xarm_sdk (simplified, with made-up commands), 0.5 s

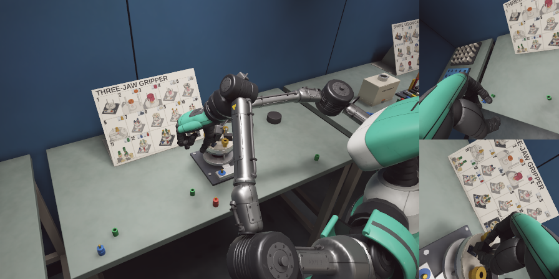R 653 30 155, 7 -23 -97, 99 9 5, 5, tips 18 33 124, 18 60 126, 6 45 62, -10 43 56, -22 41 50. L 520 281 332, 0 0 -100, -94 -34 0, 15, tips 15 -26 124, 15 -68 126, 6 -43 74, -10 -40 66, -22 -39 60. Base. Camera 107 734 840, 49 -61 -62, -77 -64 2
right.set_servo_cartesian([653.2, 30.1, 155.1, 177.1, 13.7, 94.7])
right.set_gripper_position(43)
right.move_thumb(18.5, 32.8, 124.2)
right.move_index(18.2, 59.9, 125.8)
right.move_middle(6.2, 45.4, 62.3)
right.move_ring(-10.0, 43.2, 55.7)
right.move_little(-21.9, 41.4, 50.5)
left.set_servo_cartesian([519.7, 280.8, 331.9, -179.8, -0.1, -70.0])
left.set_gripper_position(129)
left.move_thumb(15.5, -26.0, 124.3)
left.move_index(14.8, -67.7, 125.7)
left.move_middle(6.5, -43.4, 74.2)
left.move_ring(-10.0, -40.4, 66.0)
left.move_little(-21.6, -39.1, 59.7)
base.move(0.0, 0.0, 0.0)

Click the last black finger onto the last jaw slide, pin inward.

right.set_servo_cartesian([655.8, 27.7, 148.1, 177.3, 13.8, 94.3])
right.set_gripper_position(0)
right.move_thumb(20.9, 53.0, 117.1)
right.move_index(19.1, 40.3, 118.0)
right.move_middle(6.2, 45.0, 62.6)
right.move_ring(-10.3, 42.6, 55.9)
right.move_little(-21.3, 40.9, 50.8)
left.set_servo_cartesian([519.8, 280.6, 331.9, -179.8, -0.1, -70.0])
left.set_gripper_position(130)
left.move_thumb(15.3, -26.1, 124.3)
left.move_index(14.6, -67.5, 125.6)
left.move_middle(6.3, -43.6, 73.6)
left.move_little(-21.0, -39.1, 59.1)
